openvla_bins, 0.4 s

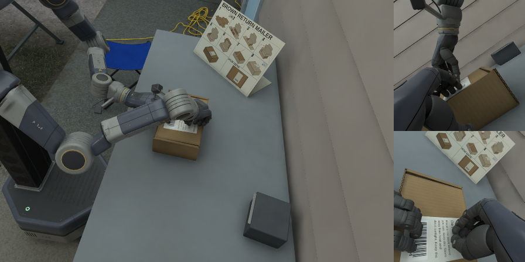R -21 -31 994, -14 56 82, 60 -61 52, 1, tips 16 40 122, 21 56 124, 5 58 124, -13 61 122, -27 63 109. L -131 -31 1015, 57 69 46, -77 23 60, 65, tips 15 -7 124, 21 -87 125, 3 -87 125, -12 -87 122, -27 -90 109. Base. Camera 1663, 15 -61 -77

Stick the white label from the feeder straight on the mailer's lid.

128 128 128 128 128 128 21 128 125 129 128 130 129 127 129 129 128 128 128 128 128 128 118 125 126 128 128 128 134 128 128 128 128 128 128 129 127 129 128 128 128 128 128 128 128 128 128
